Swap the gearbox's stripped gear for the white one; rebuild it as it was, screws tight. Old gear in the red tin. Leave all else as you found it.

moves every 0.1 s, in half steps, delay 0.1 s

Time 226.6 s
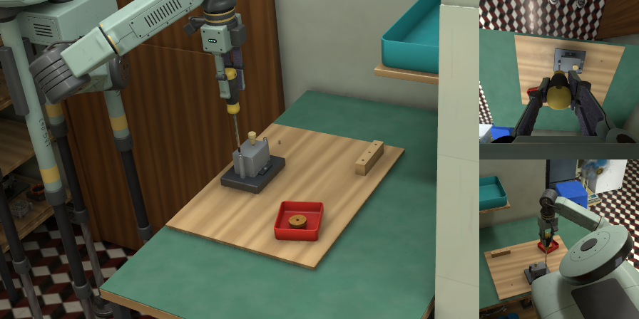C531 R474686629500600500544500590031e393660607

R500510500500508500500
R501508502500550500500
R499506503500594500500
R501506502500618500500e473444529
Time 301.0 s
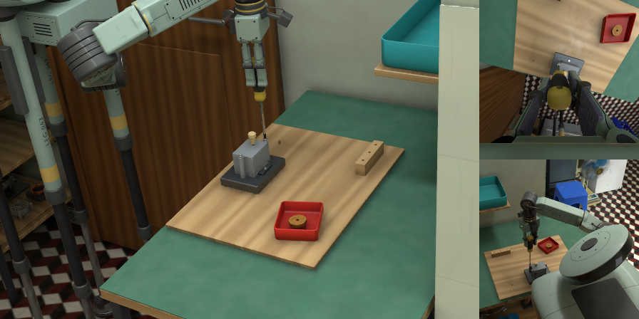C531 R489688644501600500464500407031e408652612

R498506497503626501500e498506497
R499506498501624502500e497502499
R497506502500624500500e497500499
R497506502500624500500e493498499
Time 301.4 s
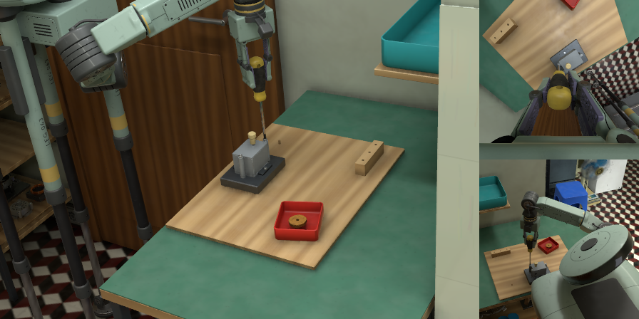C531 R489688643500600500405500470031e407651612

R498506501500616500500e494496501
R499506498503576501500
R500506500500532500500
hold
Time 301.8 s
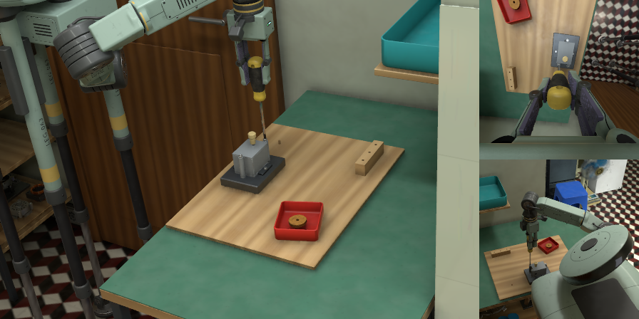C531 R488688643500600500410500544031e406650612

R501506502
hold
R500498500
R500490500
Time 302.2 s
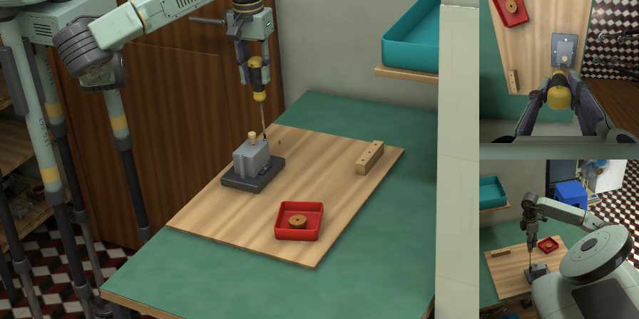C531 R488688643500600500412500547031e406650613

R500486500
R500490500500490500500
R502496499500450500500
R503500498500406500500e527548478
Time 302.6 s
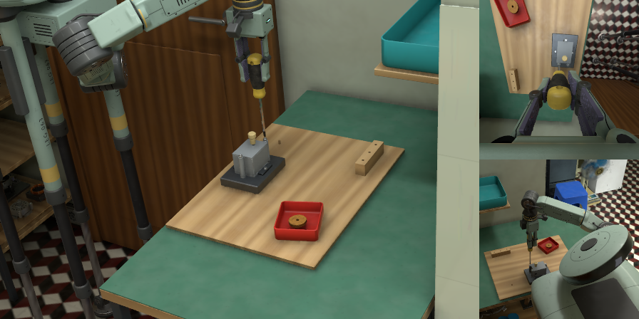C531 R488686643500600500410500545031e406649613

R504500500500380500500
R504500500500376500500
R504500500500374500500e518522492
R503502501500374500500e505498502
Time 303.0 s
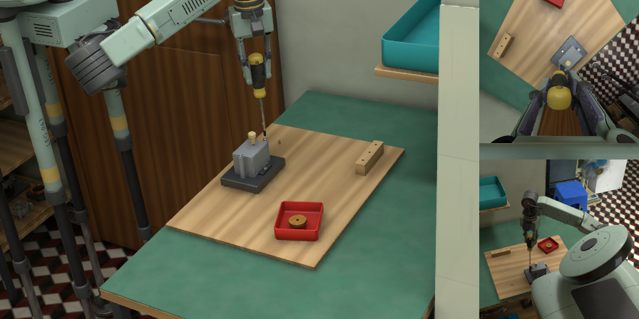C531 R489686643501600500404501471031e412659609

R505500504498376501500e497490504
R502498503499376498500e504498503
R502498503500374500500e503500501
R499500503500378500500e502502499
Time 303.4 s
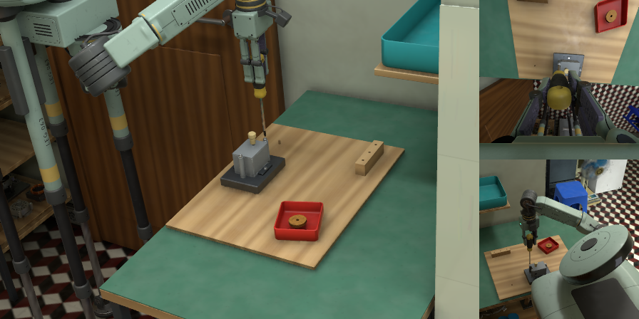C531 R490686644500600500464500407031e413659609

R500500504500376500500e502502499
R500500504500378500500e500500500
R497500504500376500500e502504499
R497500502500376500500e497502499
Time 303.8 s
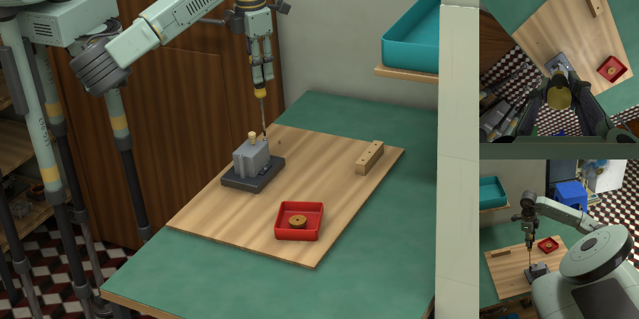C531 R490686644500600500549500413031e414659609

R497500502500374500500e494494501
R497498502500374500500e496496500
R497498502500376500500e499502498
R497500499500376500500e493498499
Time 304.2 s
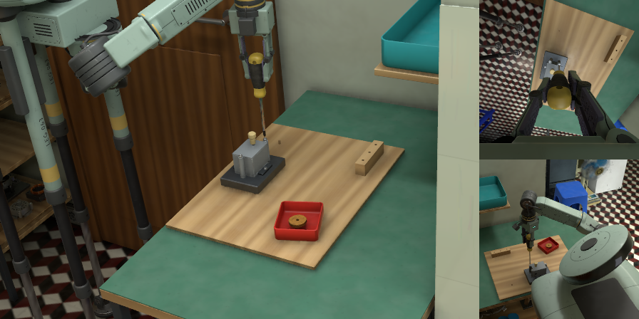C531 R489686645500600500599500485031e413659609

R496500497500378500500e499504498
R496500497500376500500e498506497
R496500497500376500500e495500498
R495500496499382498500e499504498
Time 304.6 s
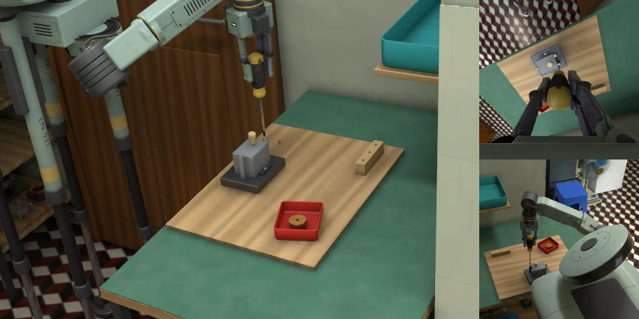C531 R488686645500600501574499567031e413660609

R496498497499424498500
R500500500500472500500
hold
hold
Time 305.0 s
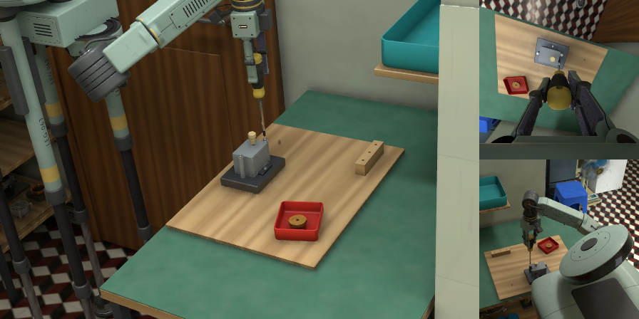C531 R488686644500600501527499596031e413661608

R500504500
R500506500
R500508500
R500508500500508500500
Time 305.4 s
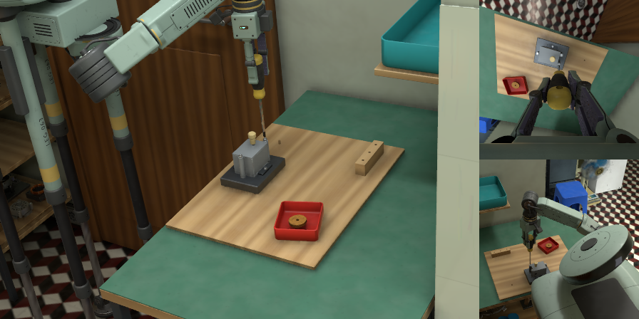C531 R488687644500600500527499596031e413662608

R501508502500548500500
R502506503500594500500e478458514
R503506505500618500500
R503508505500624500500
